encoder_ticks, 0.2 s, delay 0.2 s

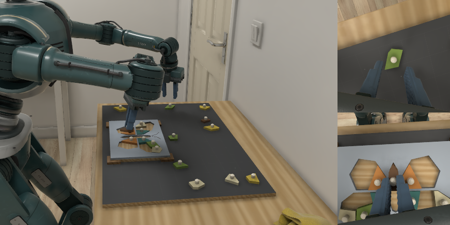R joints 82 12 -97 101 -87 85 -103, 331 17 72, -21 -3 -98, -20 98 1, 11. L joints 71 49 -78 93 -114 92 103, 510 304 76, 9 19 -98, 87 -48 -2, 36. Torso joints 384. Base. Camera 281 -1110 571, 15 92 -37, 99 -14 4
2979,2184,948,3193,1056,3020,877,11,2859,2610,1161,3103,754,3093,3222,36,384,0,0,2048

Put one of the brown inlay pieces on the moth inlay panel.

2979,2136,929,3129,1075,3064,871,0,2856,2607,1160,3098,752,3089,3221,24,384,0,0,2048
